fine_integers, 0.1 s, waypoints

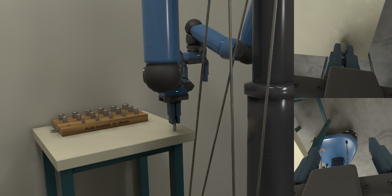R 525 -182 140, 0 0 -100, 0 -100 0, 94. L 316 51 42, 0 0 -100, -6 -100 0, 11. Base. Camera -715 649 358, 89 -42 -19, -44 -90 -5
52536,-18242,14019,31415,1,1,9400,31613,5119,4211,-31398,893,-2,1083,0,0,0

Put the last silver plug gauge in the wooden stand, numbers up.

52615,-18182,14004,31415,0,-1,9400,32054,6017,9211,-31356,1020,-30,0,40,40,1
